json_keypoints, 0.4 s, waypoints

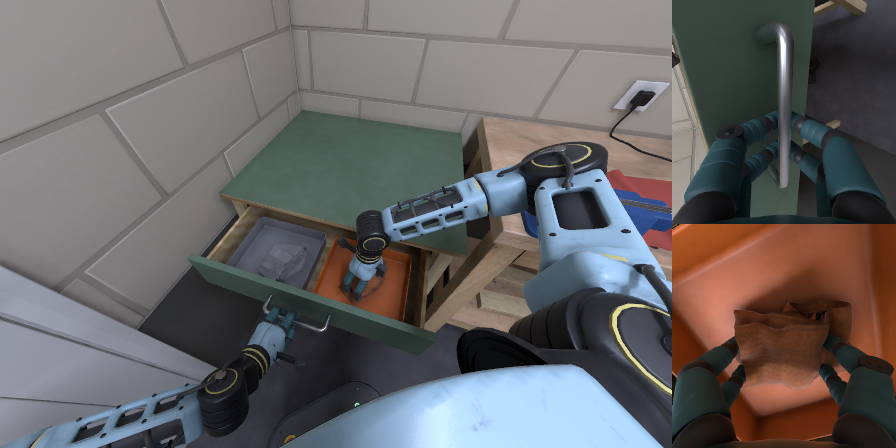R 371 -226 35, 0 0 -100, 43 -90 0, 78, tips 18 -46 131, 19 47 131, -19 48 131, -19 -47 131. L 353 -10 52, 60 -55 -58, -43 39 -81, 0, tips 18 5 130, 19 -6 130, -19 -6 130, -19 6 130. Base. Head -24 49. Camera 125 -33 627, 60 -27 -75, -41 -91 0
{"right": {"points": [370.6, -225.8, 155.1, 349.8, -181.9, 35.0, 391.5, -270.2, 35.2], "thumb": [18.4, -46.4, 131.1], "index": [18.6, 47.5, 131.1], "middle": [-18.6, 47.8, 131.2], "ring": [-18.6, -46.8, 131.4]}, "left": {"points": [281.4, 56.7, 122.3, 348.7, -5.7, 44.4, 357.3, -13.5, 60.6], "thumb": [18.4, 5.1, 130.3], "index": [18.6, -6.2, 130.1], "middle": [-18.6, -6.0, 129.8], "ring": [-18.6, 5.6, 129.8]}, "base": [0.0, 0.0, 0.000], "head": [-0.420, 0.852]}

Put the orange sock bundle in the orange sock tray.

{"right": {"points": [371.1, -225.4, 195.3, 351.5, -183.6, 75.2, 391.0, -267.4, 75.4], "thumb": [18.4, -40.6, 131.1], "index": [18.6, 40.6, 131.6], "middle": [-18.6, 39.5, 131.8], "ring": [-18.6, -37.7, 131.3]}, "left": {"points": [281.8, 57.0, 124.0, 349.2, -5.5, 46.1, 357.7, -13.4, 62.4], "thumb": [18.4, -4.6, 125.5], "index": [19.6, 3.8, 125.1], "middle": [-17.6, 3.1, 125.1], "ring": [-17.6, -5.2, 124.1]}}
